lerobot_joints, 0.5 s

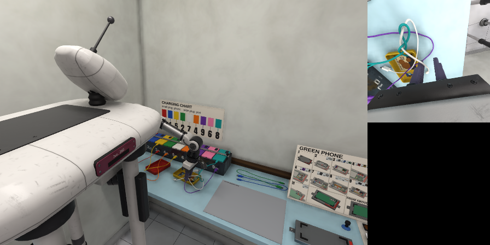R joints -26 114 100 125 -104 -78 -172, 571 -188 88, 4 17 -98, -98 21 0, 24. Torso joints 607. Base. Camera -324 -475 752, 89 31 -34, 34 -94 2
{"j1.pos": -25.9, "j2.pos": 114.5, "j3.pos": 100.0, "j4.pos": 125.1, "j5.pos": -104.0, "j6.pos": -78.5, "j7.pos": -172.4, "grip.pos": 22, "t1.pos": 607.0, "forward.pos": 0.0, "left.pos": 0.0, "turn_left.pos": 0.0}

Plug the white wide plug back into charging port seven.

{"j1.pos": -29.4, "j2.pos": 110.5, "j3.pos": 89.1, "j4.pos": 125.1, "j5.pos": -105.0, "j6.pos": -88.8, "j7.pos": -166.7, "grip.pos": 22, "t1.pos": 607.4, "forward.pos": 0.2, "left.pos": 0.0, "turn_left.pos": 0.0}
